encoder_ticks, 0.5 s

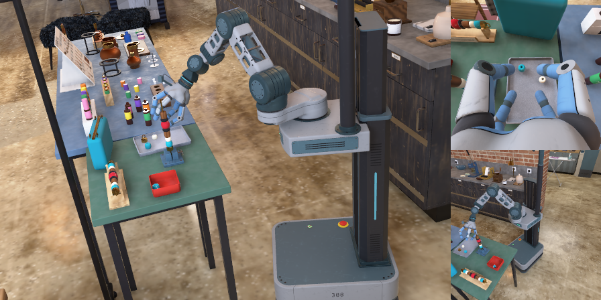R joints -34 84 35 105 -44 16 85, 649 -100 121, 66 25 -71, -22 -84 -50, 65, tips 0 -42 158, 42 0 157, 0 42 157, -42 0 157. Torso joints 564. Base. Camera 173 1872 1013, 10 -87 -47, -99 -5 -12
1663,3009,2449,3248,1549,2228,3021,65,0,-42,158,42,0,157,0,42,157,-42,0,157,564,0,0,2048

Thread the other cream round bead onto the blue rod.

1769,2850,2619,3063,1569,2215,3059,65,0,-42,158,42,0,157,0,42,157,-43,0,157,564,0,0,2048
